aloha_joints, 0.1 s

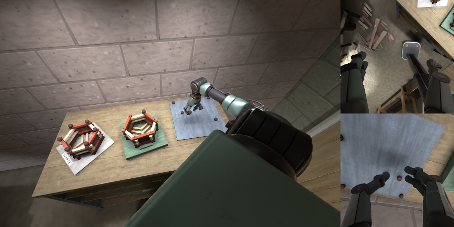R joints 0 54 78 54 -78 -83, 426 -578 997, 9 -2 -100, 29 96 0, 32, tips 0 -25 145, 12 24 146, -12 24 147. L joints 6 146 117 -35 74 -75, 379 351 1441, 0 0 -100, 0 -100 0, 126, tips 0 75 145, 12 -74 147, -12 -74 147. Torso joints 925. Base. Head -45 50. Camera 107 -56 1683, 45 -45 -77, -71 -71 0
[0.096, 2.548, 2.035, -0.617, 1.283, -1.307, 1.00, 0.000, 0.075, 0.145, 0.012, -0.074, 0.147, -0.012, -0.074, 0.147, 0.001, 0.941, 1.367, 0.943, -1.358, -1.444, 0.26, 0.000, -0.025, 0.145, 0.012, 0.024, 0.146, -0.012, 0.024, 0.147, 0.925, 0.000, 0.000, 0.000, -0.784, 0.874]

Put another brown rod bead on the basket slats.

[0.094, 2.550, 2.034, -0.617, 1.282, -1.308, 1.00, 0.000, 0.075, 0.145, 0.012, -0.074, 0.147, -0.012, -0.074, 0.147, -0.137, 1.050, 1.288, 1.109, -1.190, -1.598, 0.25, 0.000, -0.025, 0.145, 0.012, 0.024, 0.146, -0.012, 0.024, 0.146, 0.925, 0.000, 0.000, 0.000, -0.782, 0.873]
